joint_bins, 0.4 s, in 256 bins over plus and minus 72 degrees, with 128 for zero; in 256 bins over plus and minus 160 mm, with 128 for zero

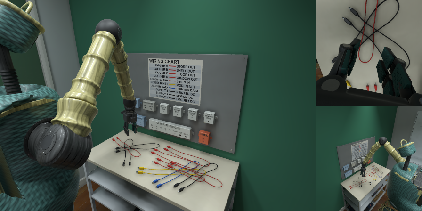R joints 138 -13 19 109 5 -23 -49, 665 50 170, 4 10 -99, 92 -39 0, 46. Torso joints 708. Camera -180 -747 766, 79 52 -34, 54 -84 -2

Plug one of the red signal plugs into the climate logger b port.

115 122 138 106 107 119 149 79 128
